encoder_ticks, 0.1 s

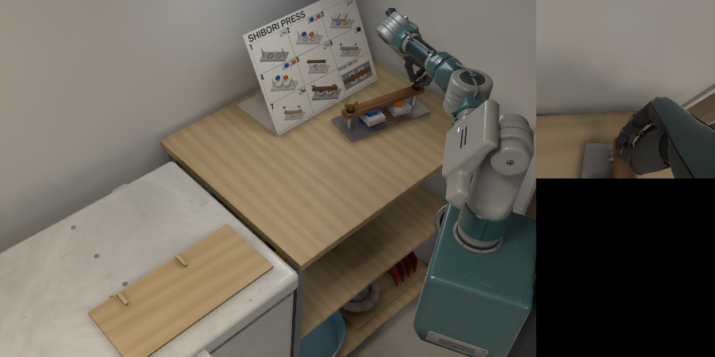R joints 79 81 -79 40 52 -96 114, 297 -811 98, 8 -13 -99, -89 -46 -1, 1, tips 12 39 124, 20 49 124, 5 60 124, -13 61 123, -27 55 109. Torso joints 658. Base. Camera 117 753 1179, 27 -66 -70, -92 -38 0
2952,2965,1151,2508,2634,958,3342,1,12,39,124,20,49,124,5,60,124,-13,61,123,-27,55,109,658,0,0,2048

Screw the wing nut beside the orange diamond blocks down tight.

2972,2898,1158,2376,2613,933,3369,0,20,76,101,19,33,115,5,50,120,-12,50,119,-27,55,109,658,0,0,2048
